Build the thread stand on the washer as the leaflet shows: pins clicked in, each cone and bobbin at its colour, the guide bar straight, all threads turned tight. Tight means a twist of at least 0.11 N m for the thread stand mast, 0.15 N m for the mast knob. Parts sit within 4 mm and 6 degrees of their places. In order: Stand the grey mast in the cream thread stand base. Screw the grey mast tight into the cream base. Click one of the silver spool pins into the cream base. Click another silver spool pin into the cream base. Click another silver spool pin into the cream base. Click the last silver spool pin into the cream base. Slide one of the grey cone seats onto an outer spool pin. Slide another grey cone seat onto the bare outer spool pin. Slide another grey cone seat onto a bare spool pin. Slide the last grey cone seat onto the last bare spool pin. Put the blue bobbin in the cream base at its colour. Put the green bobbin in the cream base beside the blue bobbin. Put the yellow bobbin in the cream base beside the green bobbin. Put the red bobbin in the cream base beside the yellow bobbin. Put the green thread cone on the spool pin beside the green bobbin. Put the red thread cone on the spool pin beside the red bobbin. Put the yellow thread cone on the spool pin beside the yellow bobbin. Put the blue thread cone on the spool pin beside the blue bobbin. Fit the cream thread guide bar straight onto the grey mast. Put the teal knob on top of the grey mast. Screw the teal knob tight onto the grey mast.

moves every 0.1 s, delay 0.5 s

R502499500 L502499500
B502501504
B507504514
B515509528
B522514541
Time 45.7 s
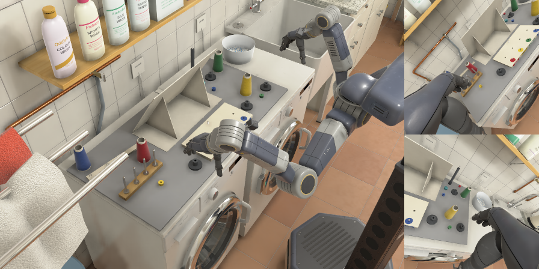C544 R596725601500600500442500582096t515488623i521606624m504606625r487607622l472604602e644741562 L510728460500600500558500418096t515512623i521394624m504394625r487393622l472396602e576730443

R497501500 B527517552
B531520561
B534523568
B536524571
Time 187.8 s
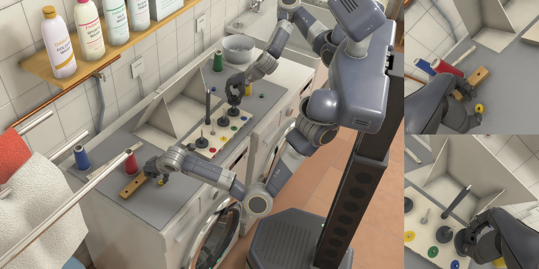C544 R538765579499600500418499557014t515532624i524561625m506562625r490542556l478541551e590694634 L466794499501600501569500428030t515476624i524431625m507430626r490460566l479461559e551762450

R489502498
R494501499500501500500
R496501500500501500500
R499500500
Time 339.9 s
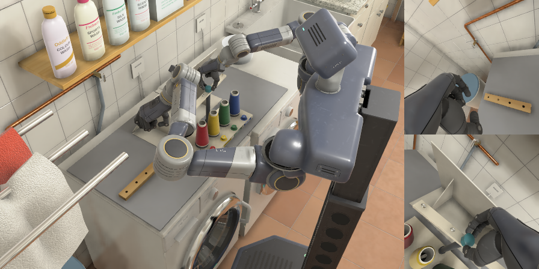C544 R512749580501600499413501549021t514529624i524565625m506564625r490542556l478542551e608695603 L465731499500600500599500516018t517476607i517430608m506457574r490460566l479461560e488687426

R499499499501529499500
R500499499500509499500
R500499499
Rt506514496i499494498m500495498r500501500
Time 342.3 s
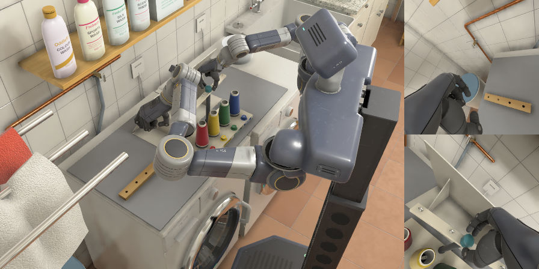C544 R512748579501600500408501540031t514524624i523569625m506570625r490543560l478541554e605698604 L465731499500600500599500516018t517476607i517430608m506457574r490460566l479461560e488687425

R500500499500453500500l501500501
R500500499500448500500
R500500499500445500500l500499501e452496499
R500500499500443500500e447487496
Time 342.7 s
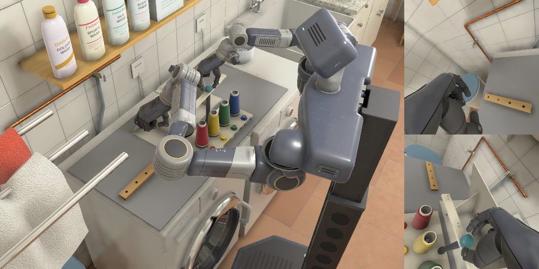C544 R512748580501600500403501478032t515523624i523570625m506570625r490540565l478540558e612707603 L465731499500600500599500516018t517476607i517430608m506457574r490460566l479461560e488687425

R500499499500443500500e444482492
R501499498500445500500e447473489
R501498498500465500500e467474492
R501498499501488500500
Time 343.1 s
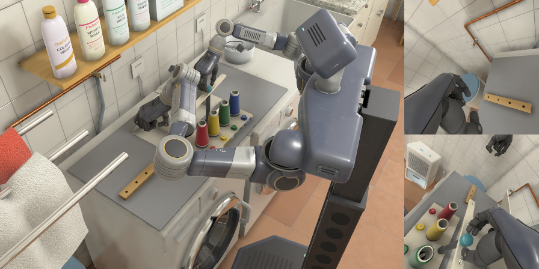C544 R512748580501600499444500417032t515523624i523570625m506570625r490540566l479540559e600717603 L465731499500600500599500516018t517476607i517430608m506457574r490460566l479461560e488687425

R502499500501498500500
hold
Rt500503500i500497500m500496500
R501502500501501500500t500505500i500496500m500495500
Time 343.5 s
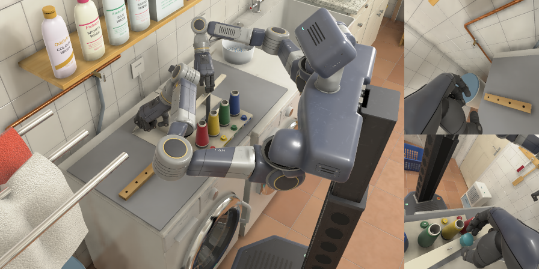C544 R511748580500600498522498402032t515523624i523570625m506570625r490540566l478539560e578709600 L465731499500600500599500516018t517476607i517430608m506457574r490460566l479461560e488687425

R501504500501503500500t500505500i500496500m500495500
R502503500t500505500i500501500m500499500
Rt500504500i500501500
Rt500502499i500498499m500498499
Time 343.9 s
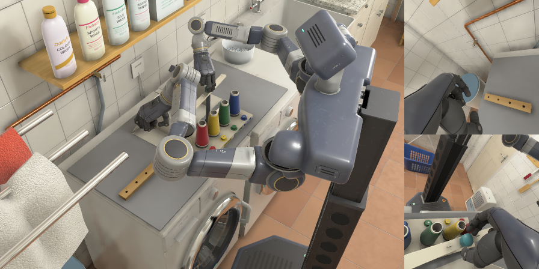C544 R512748580500600499526499404032t515523624i523570625m506570625r490540566l478539560e575706600 L465731499500600500599500516018t517476607i517430608m506457574r490460566l479461560e488688425

Rt501506498i500495499m500494498r500501498l501500498
Rt502510497i499493499m500492497r500500497
R501500499500503500500t502511497m500492497r500500497l501501497
R502500500500522500500r500500497
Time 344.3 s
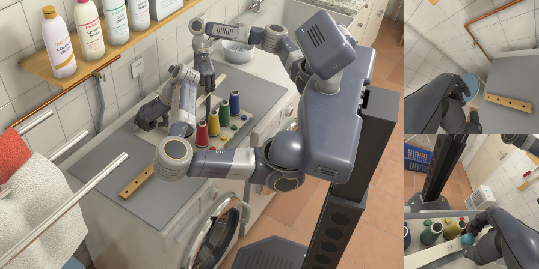C544 R512749580500600500524500403024t515529625i524568625m506567626r490540566l478539560e576706600 L465731499500600500599500516018t517476607i517430608m506457574r490460566l479461560e488688425

R502500500500544500500r500500497l501500497e541508510
R502500500500555500500t501511497m499493498r500500497l500500498e551504510
R502500499500557500500r500500497l500500498
R502499499500555500500r500501497l500500498e550497502
R501499499500553500500e543483500
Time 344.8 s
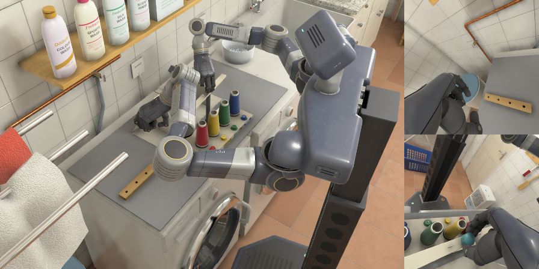C544 R512749580501600500522499402021t515530624i524566625m507566625r490540564l479539557e577707600 L465731499500600500599500516018t517476607i517430608m506457574r490460566l479461560e488688425

R501500498500548500500i499494498r500501498l500501498e532469497
R501499498501542501500
R500499499501539501500
R500500499500538500500r500501499l500501499e500466495
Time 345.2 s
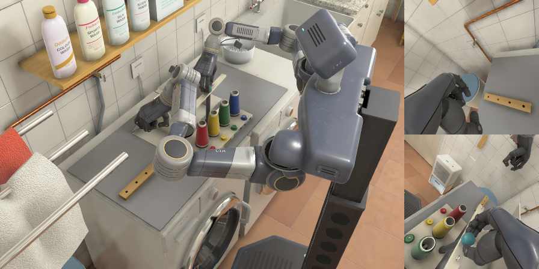C544 R512750580501600500449500414021t515530624i523567625m506566625r490540560l479540554e598709604 L465731499500600500599500516018t517476607i517430608m506457574r490460566l479461560e488688425

R501500498500536500500t501510497i500495499m500494498e494485499
R500500498500535500500l500501499e487508504
R500500499500540500500t501511497r499501499e475526507
R500500499500547500500t501512497e461523506
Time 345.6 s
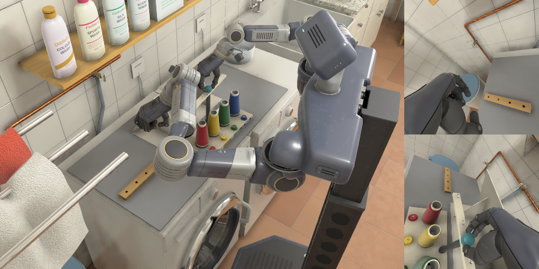C544 R512749580501600500405501470021t515530624i523566625m506565625r490541557l478540552e612697603 L465731499500600500599500516018t517476607i517430608m506457574r490460566l479461560e488688426

R500500499500552499500
R499500498501555499500e437489494
R499499499501557499500e436485488
R500500499501557498500e439479481
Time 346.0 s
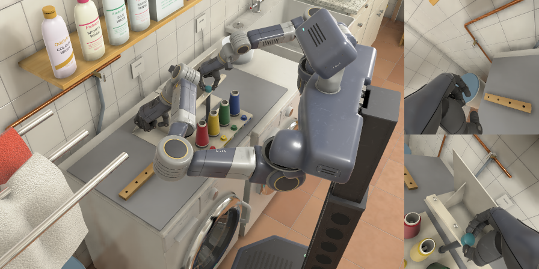C544 R512750580501600499403501525021t515529624i524566625m506565625r490542557l478542551e611691602 L465731499500600500599500516018t517476607i517430608m506457574r490460566l479461560e488687426

R500500499501548498500e451481480
R500499499501526499500
Rt504513497
R501499500
